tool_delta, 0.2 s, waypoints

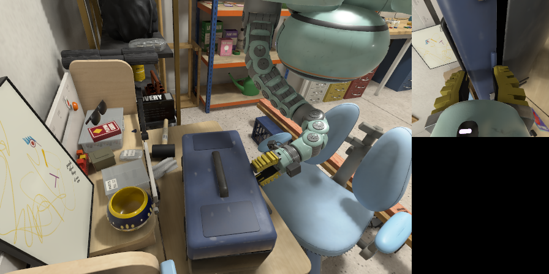R 180 473 424, -87 35 -35, 36 93 4, 40. Camera 649, 4 63 78, 100 -6 0

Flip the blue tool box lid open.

R500479499492500502510
